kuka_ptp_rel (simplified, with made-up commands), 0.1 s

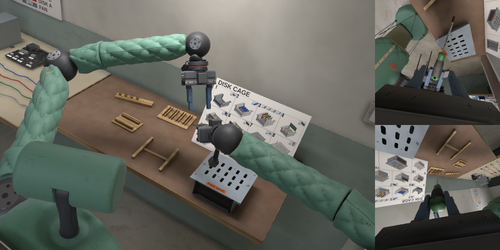R joints 126 50 -103 133 -108 42 -125, 633 -19 285, 58 62 -53, -73 68 -1, 32. L joints 108 37 -80 98 136 -92 -61, 677 42 329, -35 -41 -84, 77 -64 0, 54. Torso joints 505. Base. Camera -243 -410 1034, 70 37 -61, 55 -83 13

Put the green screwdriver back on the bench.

R: PTP_REL {A1 -0.13, A2 0.20, A3 0.03, A4 0.04, A5 0.01, A6 -0.41, A7 -0.34}
R: GRIP(0.3)
